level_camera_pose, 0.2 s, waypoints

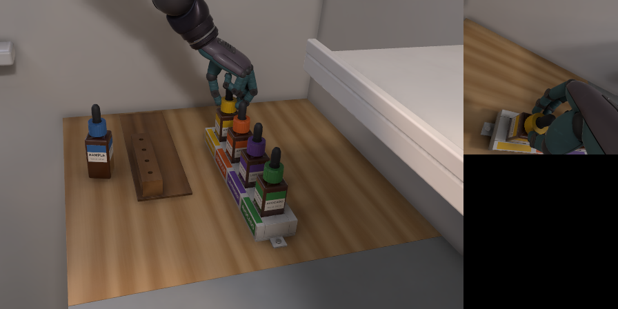R 22 417 868, -1 100 1, 100 1 -1, 23, tips 15 27 124, 24 64 125, 6 66 124, -10 42 57, -22 41 51. Base. Camera 534, 4 53 85, 100 -7 0
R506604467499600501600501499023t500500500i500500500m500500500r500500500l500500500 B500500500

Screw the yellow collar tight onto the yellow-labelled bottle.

R505604467500600500580500440009t503519494i498488496m500490496r499501499
